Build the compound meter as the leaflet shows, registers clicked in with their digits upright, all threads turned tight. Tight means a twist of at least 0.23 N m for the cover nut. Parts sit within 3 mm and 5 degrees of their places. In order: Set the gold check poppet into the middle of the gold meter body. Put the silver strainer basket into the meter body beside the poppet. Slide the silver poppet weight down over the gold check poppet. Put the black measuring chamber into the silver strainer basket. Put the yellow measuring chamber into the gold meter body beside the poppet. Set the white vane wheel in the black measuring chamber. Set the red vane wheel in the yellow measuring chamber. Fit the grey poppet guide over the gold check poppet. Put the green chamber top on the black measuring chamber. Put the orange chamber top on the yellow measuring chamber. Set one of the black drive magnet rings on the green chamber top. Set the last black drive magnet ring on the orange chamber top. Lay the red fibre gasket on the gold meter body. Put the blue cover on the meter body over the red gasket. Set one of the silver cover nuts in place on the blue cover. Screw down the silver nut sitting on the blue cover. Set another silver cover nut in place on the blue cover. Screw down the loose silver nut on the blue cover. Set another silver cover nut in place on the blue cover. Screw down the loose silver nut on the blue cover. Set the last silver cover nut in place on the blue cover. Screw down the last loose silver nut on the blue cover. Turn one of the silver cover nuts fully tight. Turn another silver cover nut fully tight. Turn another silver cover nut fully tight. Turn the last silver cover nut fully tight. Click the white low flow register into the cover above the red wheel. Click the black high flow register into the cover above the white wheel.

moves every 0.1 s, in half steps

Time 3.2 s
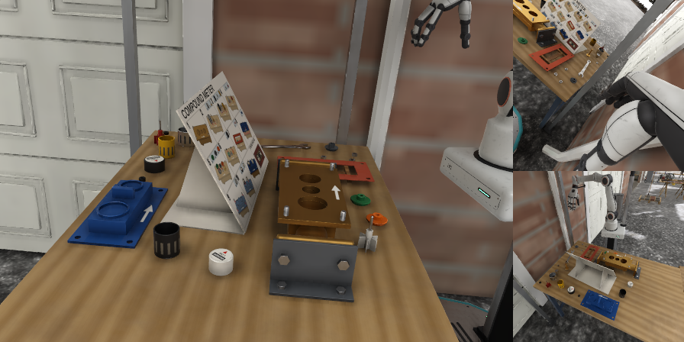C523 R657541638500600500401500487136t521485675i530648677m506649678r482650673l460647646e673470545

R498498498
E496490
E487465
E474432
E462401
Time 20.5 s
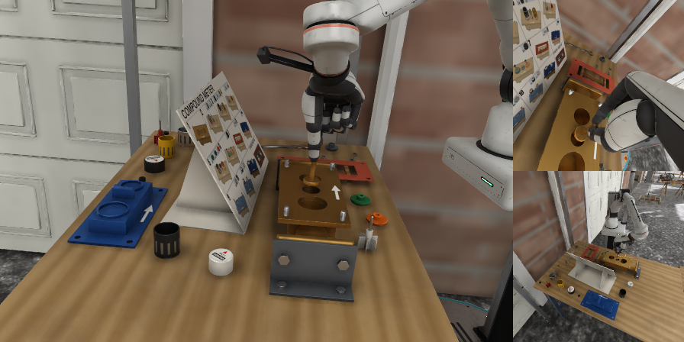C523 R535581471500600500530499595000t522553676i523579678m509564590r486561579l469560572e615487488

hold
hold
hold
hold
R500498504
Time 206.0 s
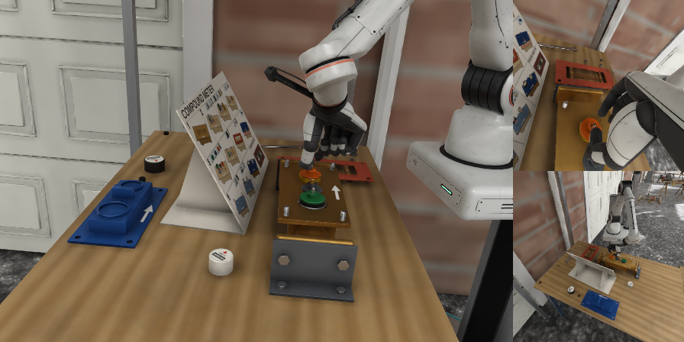C523 R537593482487599510554498584013t524543655i525591656m509562604r486558592l470554582e604470487

R510458498488500484500m500500501r500499502
R516478494486502482500l500501502
R516492494488502486500
R508498498496500492500
hold
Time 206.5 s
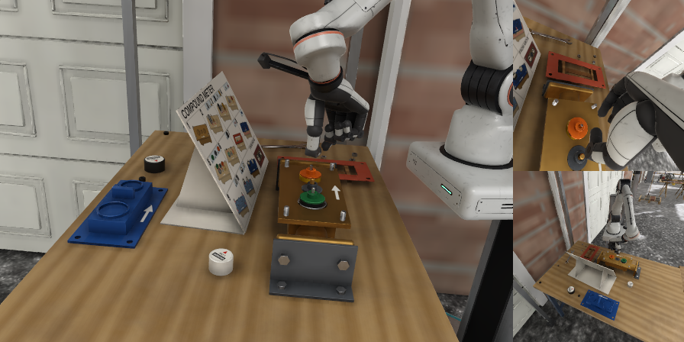C523 R540587481500600500554500584012t524543655i525591656m509562605r486557594l469556585e605468490

R502500500500500500500
R502498502
B504500500
B514500500
B529500500
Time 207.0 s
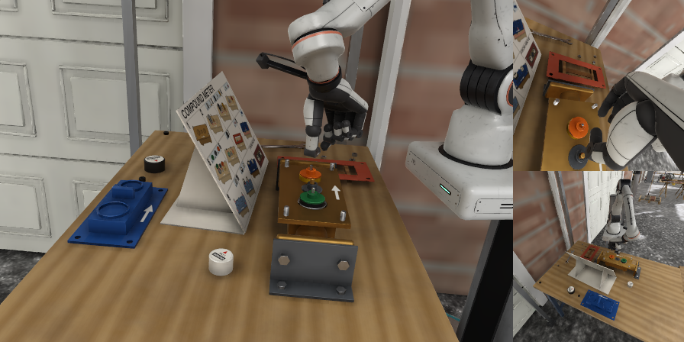C523 R540587480500600500554500584012t524543655i525591656m509562605r486557594l469556585e603468489

B543500500
B552499501
B557499501
B557500500
B551500500
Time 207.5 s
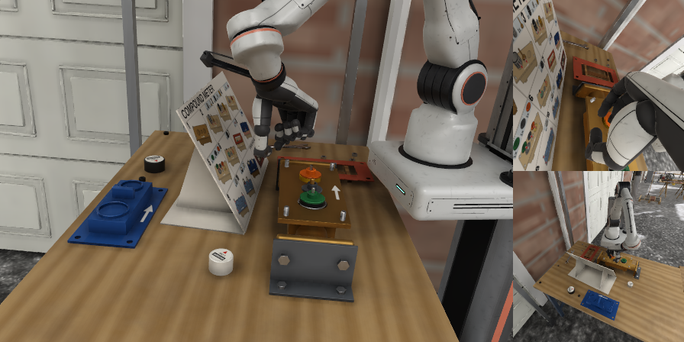C523 R510587477500600500554500584012t524543655i525591656m509562605r486557594l469556585e575468486

B542500500
B530499500
B516500500
hold
hold
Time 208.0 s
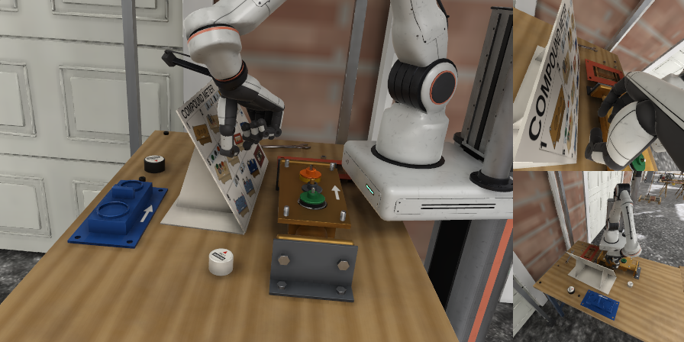C523 R497587475500600500554500584012t524543655i525591656m509562605r486557594l469556585e562468484

hold
hold
hold
hold
hold
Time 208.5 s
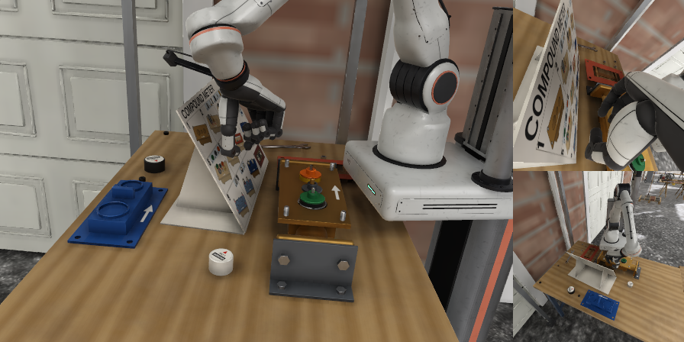C523 R497587475500600500554500584012t524543655i525591656m509562605r486557594l469556585e562468484

R500472504500498500500
R500444506500496500500
R494420516500494500500
R488410528500490500500
R481406544500488500500
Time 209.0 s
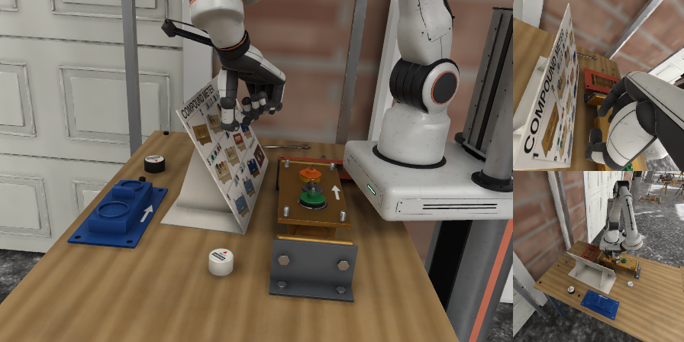C523 R495572478500600500550500587012t524543655i525591656m509562605r486557594l469556585e568465488

R475416558500488500500
R465430572502486500500
R459444583502486500500
R457456591502486500500
R455468593502484500500
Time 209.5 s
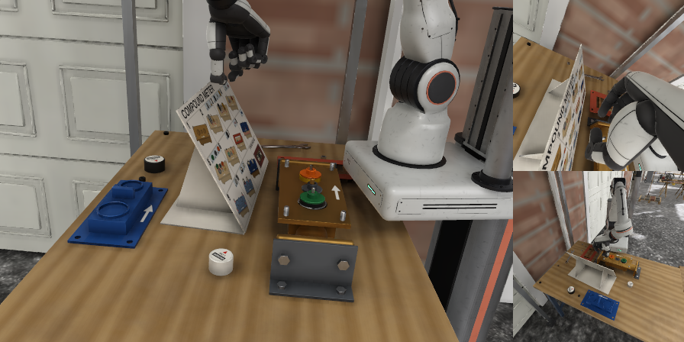C523 R486554497500600499538501592012t524543655i525591656m509562605r486557594l469556585e574463495

R453476597502482500500
R453484599502484500500
R453492601504484502500
R451498599504482502500
R451500597502484502500
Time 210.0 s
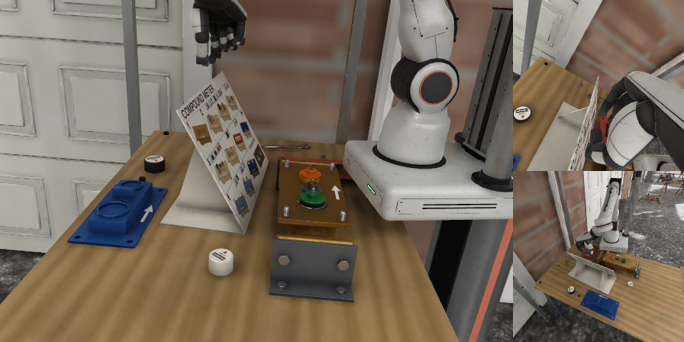C523 R473550523501600499522501597012t524543655i525591656m509562605r486557594l469556585e570463499

R453502599502484502500
R453506599502486502500
R453508599502486504500
R453512597502488504500
R453516597502488502500
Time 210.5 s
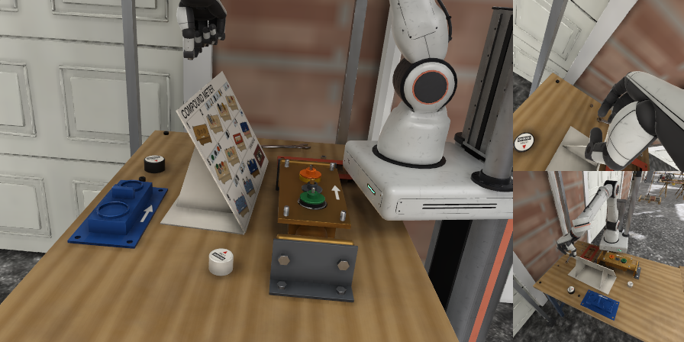C523 R459552549501600498509501600012t524543655i525591656m509562605r486557594l469556585e562466506

R453520597502490502500
R453524597
R455528595504498504500
R455536593
R457542591
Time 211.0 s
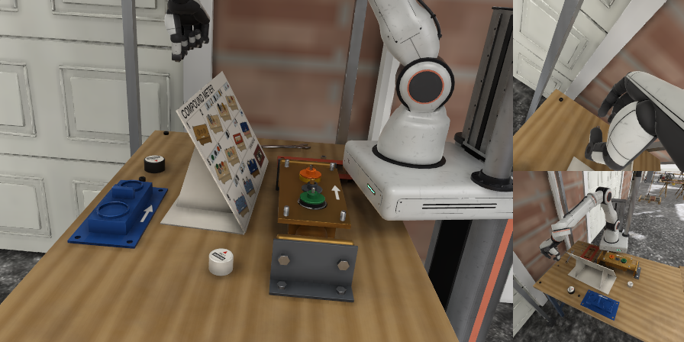C523 R446559575501600499505501600012t524543655i525591656m509562605r486557594l469556585e548475515

R457546589
R459552585
R461560581
R465570574
R467576568
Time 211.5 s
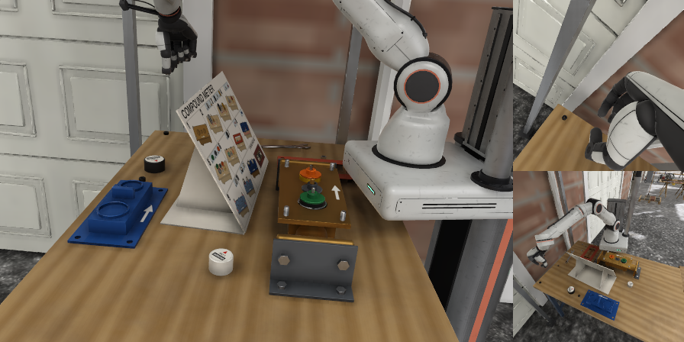C523 R436572596501600499505501600012t524543655i525591656m509562605r486557594l469556585e533491527

R471584560
R475590554
R479596544
R482600536
R486604528
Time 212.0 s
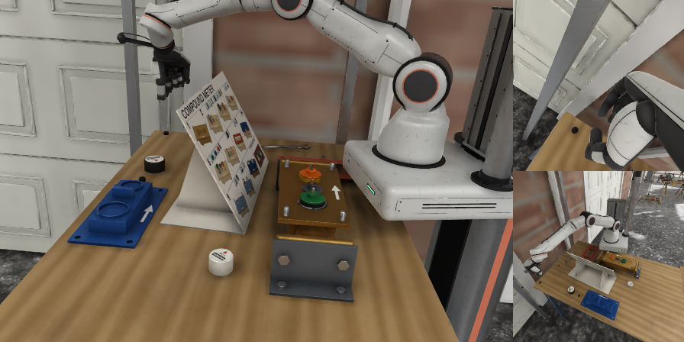C523 R429596611501600499505501600012t524543655i525591656m509562605r486557594l469556585e523511536

R490602520
R494592512
R498578506
R500560502
R502544500
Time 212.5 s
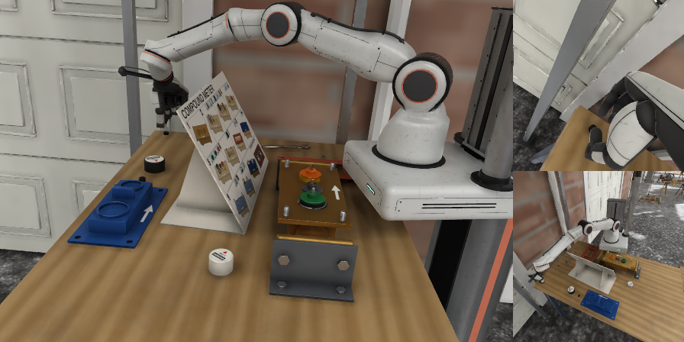C523 R426622615500600500505500600012t524543655i525591656m509562605r486557594l469556585e519526539

R502520498
R502504498500498500500
hold
hold
hold
hold
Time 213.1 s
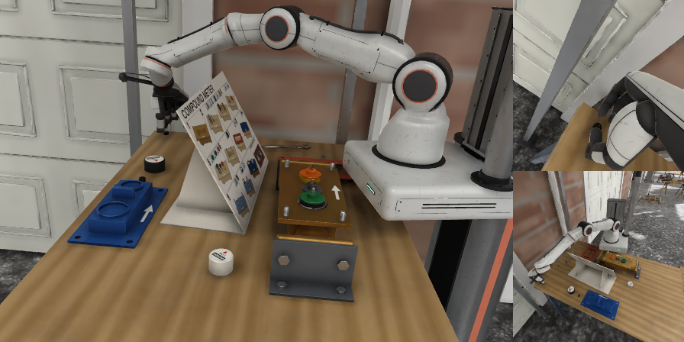C523 R426625615500600500504500600012t524543655i525591656m509562605r486557594l469556585e518527539

R504496496
hold
hold
hold
R504498498
R508500498
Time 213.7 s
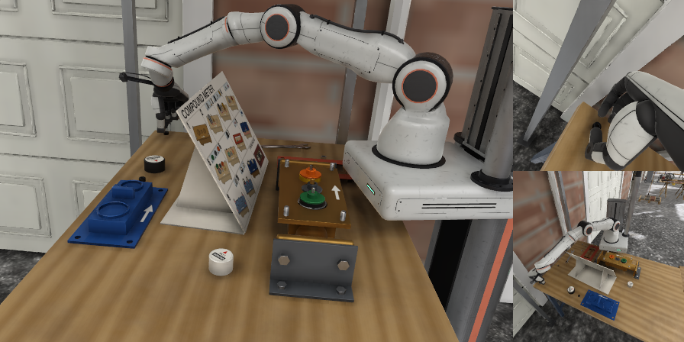C523 R427625615500600500504500600012t524543655i525591656m509562605r486557594l469556585e519526539

R510502498
R512502498
R510502498
R508504498
R504508500
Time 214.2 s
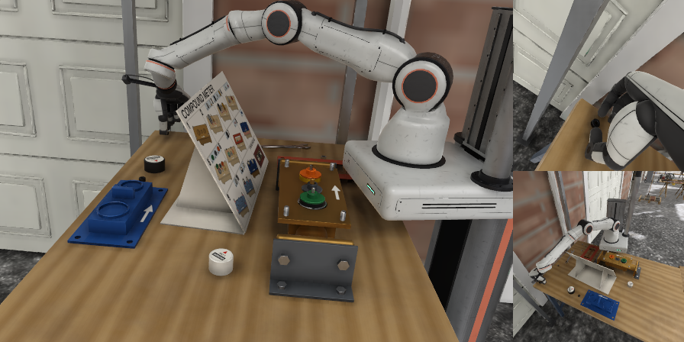C523 R429627615500600500504500600012t524543655i525591656m509562605r486557594l469556585e519524539

R502510500
R502510498
R502508498
R502508498
R502510498
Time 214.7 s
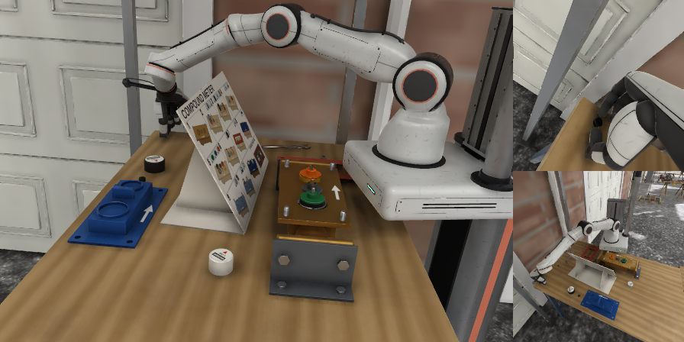C523 R429629615500600500504500600012t524543654i525590655m509562605r486557594l469556585e519526539

R502496498i500500501
hold
Ri500500501
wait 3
R502504498t500504500i500495500
R504508498t500505500
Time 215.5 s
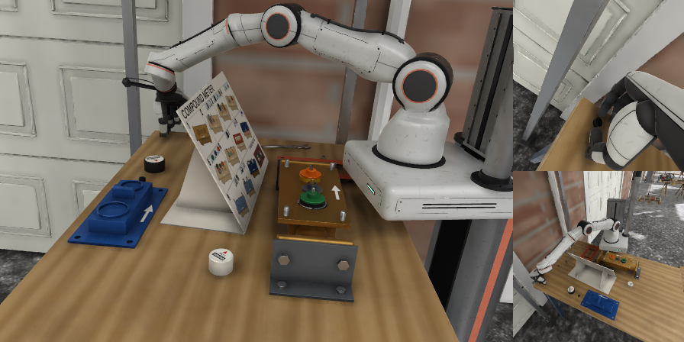C523 R428629615500600500504500600011t524543655i525590656m509562605r486557594l469556585e519526539

R504510496
Rt500503500i500496501
Ri500496501
Rt500502500
Rt500498500i500501501
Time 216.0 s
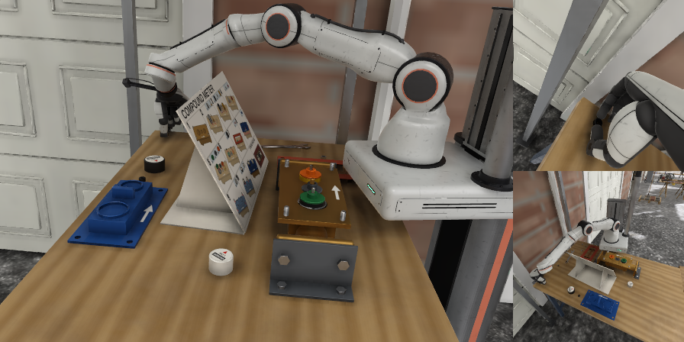C523 R429629615500600500504500600004t524548655i525584656m509562605r486557594l469556585e519526539

Rt500500499i500499500m500500499r500500499l501500499
R504506496t500502498i500498499m500500495r500500496l501500496
R502502496t500502499
R502496496t500503499i500497500m500500495r500500496l501501496
R504484496m500500496r500500496l501501496
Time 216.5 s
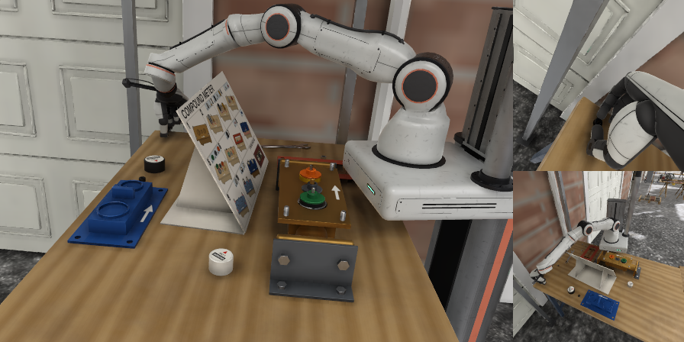C523 R429629615500600500504500600003t524548653i526583655m509562600r486557590l470556581e519526539

R504464498500502500500m500500496r500500496
R502442498m500500496r500501496l500501497
R506418494500504500500t501503500i501497499m500500496r500501496l500501497
R510400488500506500500m500501496l500501497
R516390478500508500500t500502500i500498500r499501497l500501497
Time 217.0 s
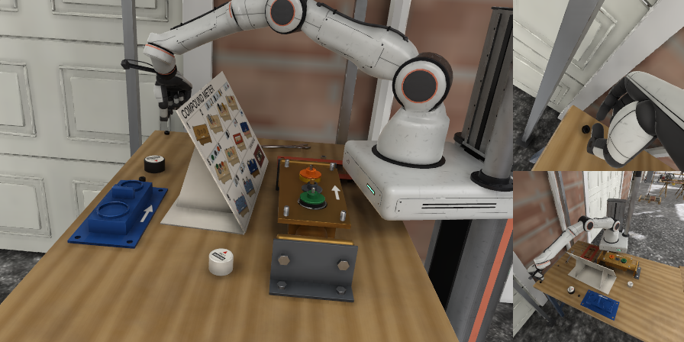C523 R429613614499600500507500600000t525551653i526581655m509562593r486558584l470558576e522516537

R516412476t500502501i500498501m499500512r500499510l500498509
R510456484t500503501i500497501r500499511
R504492496498502498500t500503501i500497501
Rt499504501i500496501
Rt499504500i500495500
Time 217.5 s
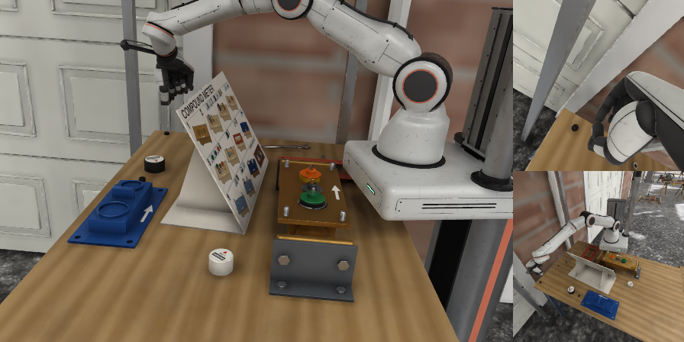C523 R431602611500600500510500599000t525555655i526578657m509562605r486557594l469556585e524509535

R504496498t500504500m500500501
Rt500501499i500498499
Rt500503499i501496498m500500497r500501497l501500497
Rt500502499i501497498r500500497
R496496504t500500499i501500499r500500497
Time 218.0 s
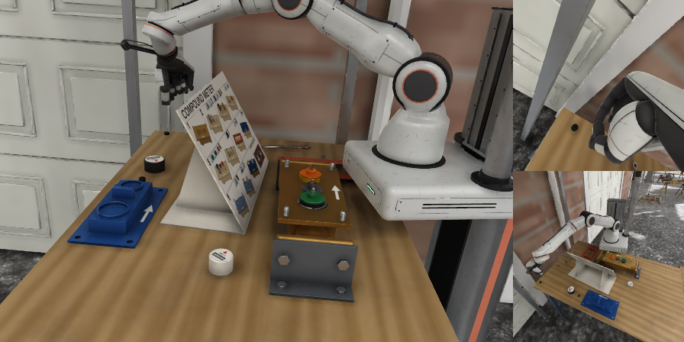C523 R431601611500600499510501599000t524557655i527575657m509561603r486557591l470556582e524509535

R490494514t501493500i500507500m499500501r500500501l500500501
R488524516502502500500t500486502i498514500m499500503r500500503l500500502
R490570512502504500500t500487500i498514500l500500503
R494594506t500491500m500500502
R498588504500502500500i499503500m501500501
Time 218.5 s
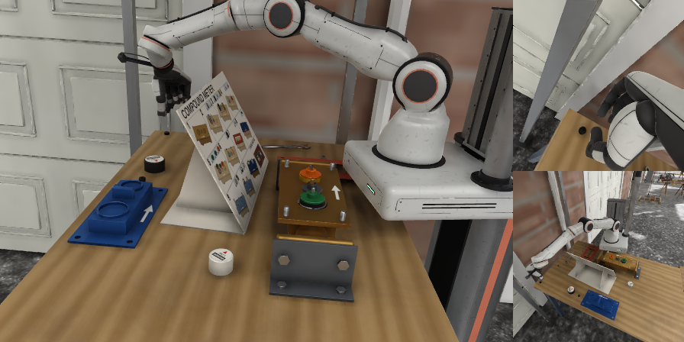C523 R429614614501600500512500599011t524544655i525590657m508561605r486557594l470556585e520521538

R500566500t500499500
R502548498
R502526498
hold
hold
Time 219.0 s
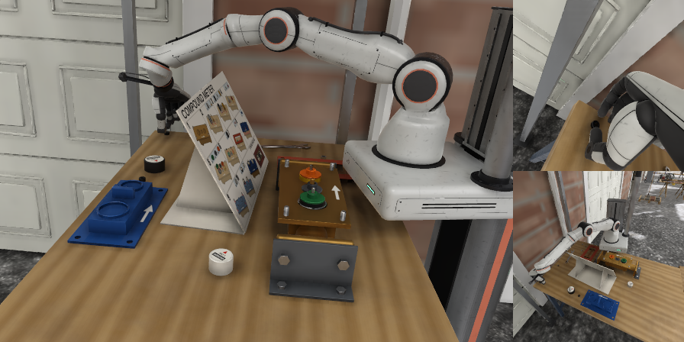C523 R428625614501600500513500599012t524543655i525591657m509561605r486557594l470556585e518528539

hold
R504500498
R506504498
R506508498
R502508498
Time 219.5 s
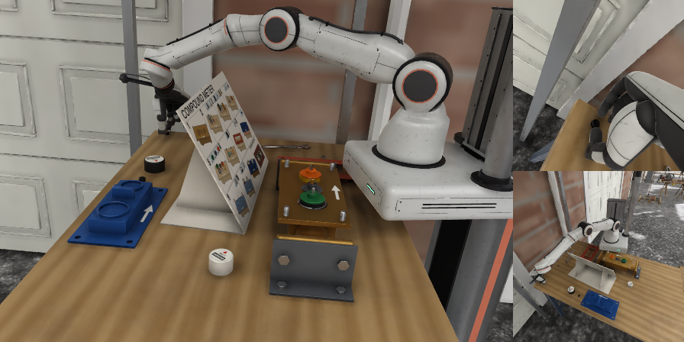C523 R429627614500600500513500599012t524543655i525591657m509561605r486557594l470556585e518528539

R502508498
R502508498
R502510500
R502508500
R502498498
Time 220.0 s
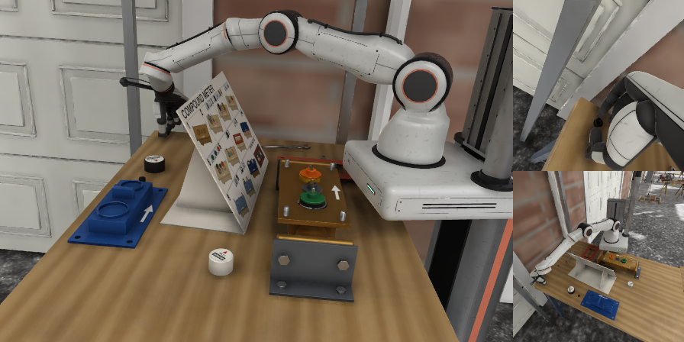C523 R429629615500600500513500599012t524543655i525590656m509561605r486557594l470556585e518530539

hold
hold
Ri499501500
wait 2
Rt500501500
Rt500505500i500496501
hold
Rt500504500i501495500
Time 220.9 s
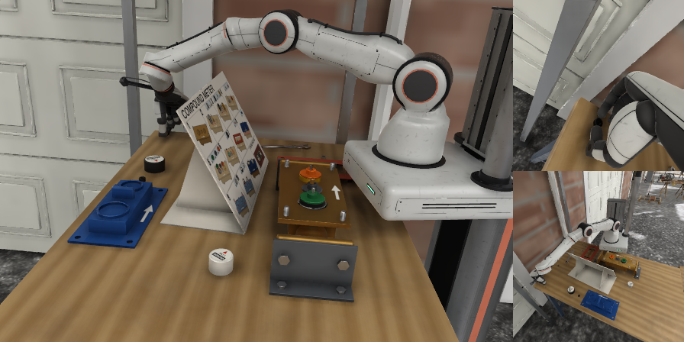C523 R429629614500600500513500599006t524547655i525588657m509561605r486557594l470556585e518530539

Rt500502500i501495500
Rt500502500i501495500
Rt500502500i500495500
Rt500499500i500499500
Rt500501499i500498499m500500498r500500498l500500498
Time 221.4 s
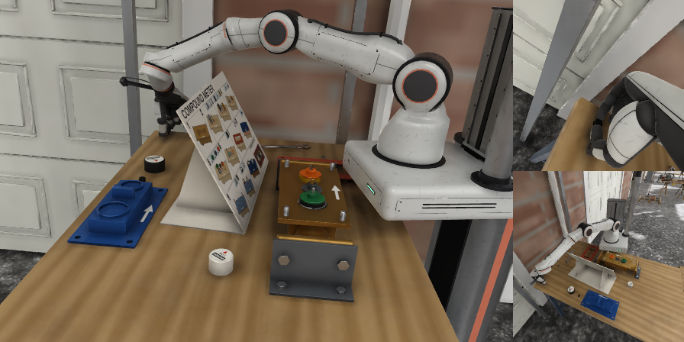C523 R429629614500600500513500599003t524548655i526583657m509561605r486557594l470556585e518530539

Rt500503498i500497498m500499495r500500496l501500496
Rr500500496
R502496498t501505498i501496498m500500495r500500496l501501496
Ri501496499m500500495r500500496l501501496
R502494500r500500496
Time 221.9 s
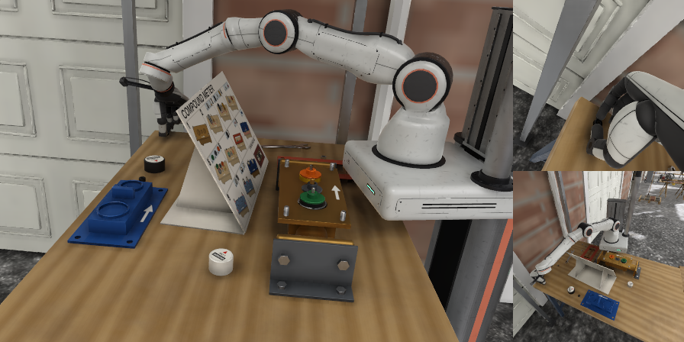C523 R429629614501600500513500599001t525549654i526582656m509561597r486557587l470557579e518530539

R502494500m500500496r500501496l500501497
R502494498t500503499m500500496r499501496l500501497
R504494498
Rt500504499i500496498m500501497r499501497l500501497
R502494500
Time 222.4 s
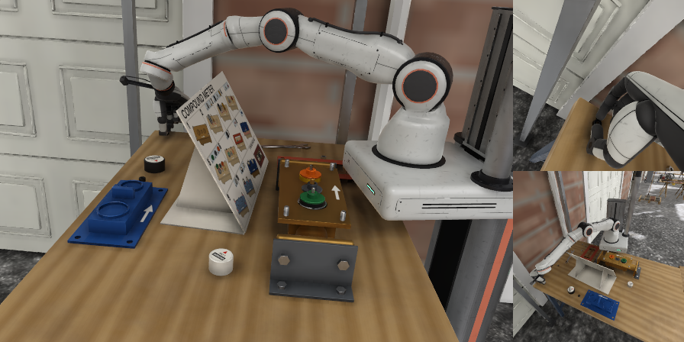C523 R429628614500600500513500599001t525549654i526582656m509561592r486558582l469558574e518529539

R502494498m500501497r500502498l500501498
R502492498
R502490498m500502498r500502498l500501499
R502488498
R502490498
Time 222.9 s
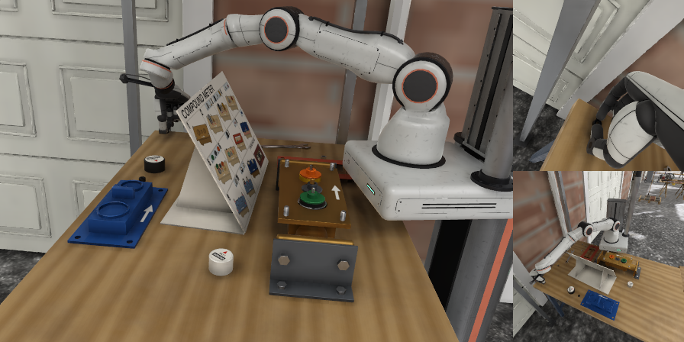C523 R429626614500600500513500599002t525550654i526582656m509564589r486560580l469560573e518528539

hold
hold
R502492500
R502470498500502502500
R504442498
R506414492500504500500
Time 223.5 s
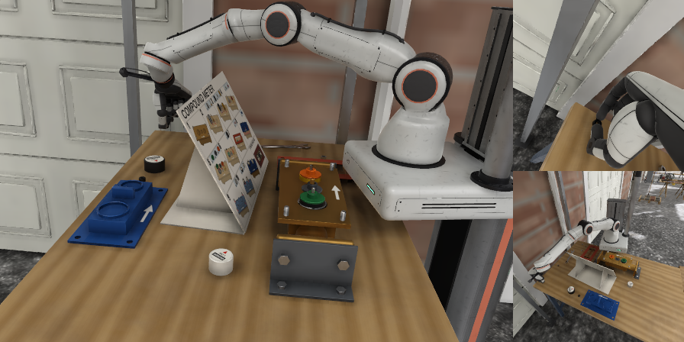C523 R429620614499600500513500599002t525550654i526582656m509564589r486560580l469560573e519524538

R512400486500506500500
R516392476500506500500
R524394468500508498500
R529398458500508498500
R535406450500508498500
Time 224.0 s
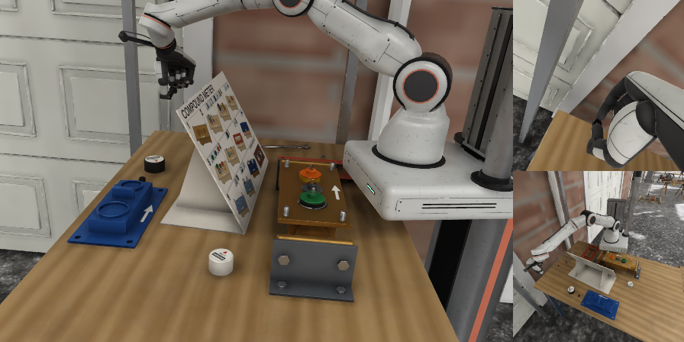C523 R433593607499600501520500598002t525550654i526582656m509564589r486560580l469560573e525505533

R541414439500510498500
R545422431498510498500
R549430425498510498500
R551438421498510498500
R555446417498512496500
